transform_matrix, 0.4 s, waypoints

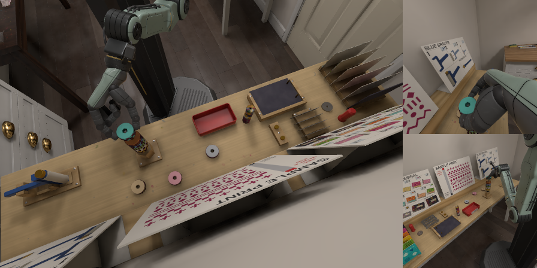R 79 -497 230, 44 -53 -72, -77 -64 0, 28, tips 20 23 148, 19 87 150, 8 54 75, -14 52 67. Base. Camera 359 -653 740, -12 34 -93, 97 22 -4
matrix: 0.463 -0.769 0.440 0.079 -0.554 -0.639 -0.534 -0.497 0.692 0.003 -0.722 0.230; gripper: 0.028; thumb: 0.020 0.023 0.148; index: 0.019 0.087 0.150; middle: 0.008 0.054 0.075; ring: -0.014 0.052 0.067
base: 0.000 0.000 0.000

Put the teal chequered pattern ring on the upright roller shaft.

matrix: 0.452 -0.782 0.430 0.078 -0.562 -0.624 -0.544 -0.497 0.693 0.004 -0.721 0.204; gripper: 0.012; thumb: 0.021 0.041 0.145; index: 0.022 0.069 0.146; middle: 0.008 0.053 0.076
